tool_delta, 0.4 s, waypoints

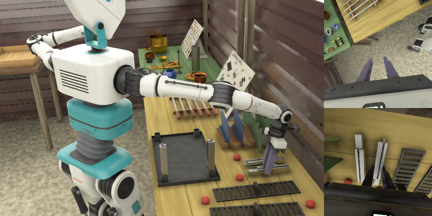R 387 901 1257, -18 98 -2, 7 -1 -100, 26. L -340 646 1899, 15 97 19, -15 21 -96, 42. Base. Camera 920, -2 43 90, 100 6 0

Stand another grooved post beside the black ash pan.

R438469385503484456474 L500500500 B500500500
